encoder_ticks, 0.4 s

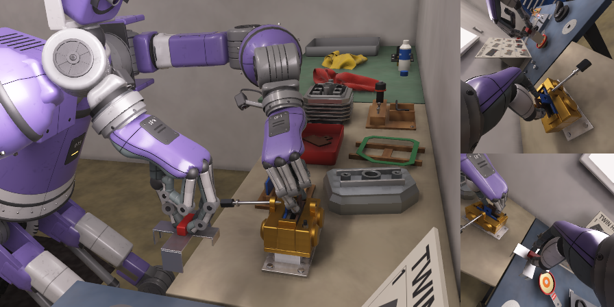R joints 17 87 38 126 -103 78 -143, 454 -358 149, 0 0 -100, 100 -4 0, 7, tips 15 36 124, 24 58 125, 6 58 125, -10 43 56. L joints 126 6 -88 78 87 -51 -26, 564 -178 91, 34 -2 -94, 5 100 0, 17, tips 15 -25 124, 15 -69 126, 6 -44 74, -10 -40 66. Torso joints 293. Base. Camera 664 -815 431, -28 88 -37, 96 28 -7
2237,3034,2477,3482,873,2935,423,7,15,36,124,24,58,125,6,58,125,-10,43,56,3483,2113,1045,2937,3041,1468,1754,17,15,-25,124,15,-69,126,6,-44,74,-10,-40,66,293,0,0,2048

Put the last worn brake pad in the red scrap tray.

2237,3034,2478,3482,873,2935,423,0,15,49,119,23,53,123,6,51,122,-10,42,56,3484,2110,1044,2934,3037,1469,1761,8,15,-30,124,15,-62,126,6,-44,74,-10,-40,66,293,0,0,2048
